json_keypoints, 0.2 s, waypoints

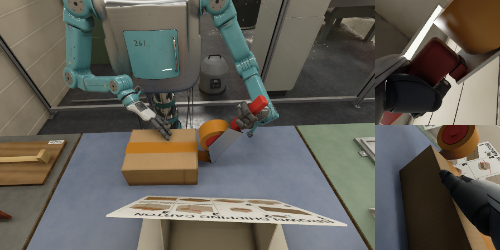R 340 -18 66, 28 8 -96, 62 75 24, 30, tips 55 104 75, 27 144 96, 5 154 101. L 499 298 256, 96 -15 25, 28 73 -62, 0, tips 39 -72 96, 20 -36 77, 5 -35 75. Base. Camera 839 126 616, -70 0 -71, 2 100 -2
{"right": {"points": [306.9, -27.8, 180.7, 324.7, -37.2, 59.7, 355.6, 0.7, 71.8], "thumb": [55.3, 103.6, 74.8], "index": [27.1, 143.9, 95.8], "middle": [4.6, 153.9, 101.5]}, "left": {"points": [383.7, 316.1, 226.6, 501.3, 305.1, 250.0, 495.8, 290.5, 262.4], "thumb": [38.9, -72.4, 95.7], "index": [19.7, -35.6, 76.8], "middle": [5.1, -34.7, 75.3]}, "base": [0.0, 0.0, 0.000]}

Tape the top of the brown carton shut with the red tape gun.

{"right": {"points": [308.7, -25.3, 174.2, 327.8, -33.7, 54.7, 349.7, -6.7, 61.5], "thumb": [55.4, 103.5, 74.9], "index": [28.6, 134.2, 105.5], "middle": [5.6, 151.3, 104.7]}, "left": {"points": [383.9, 374.0, 319.8, 501.7, 365.8, 343.1, 496.3, 352.5, 357.0], "thumb": [36.4, -85.3, 83.8], "index": [19.9, -33.9, 70.9], "middle": [5.1, -36.6, 68.4]}, "base": [-0.1, 0.6, 0.000]}
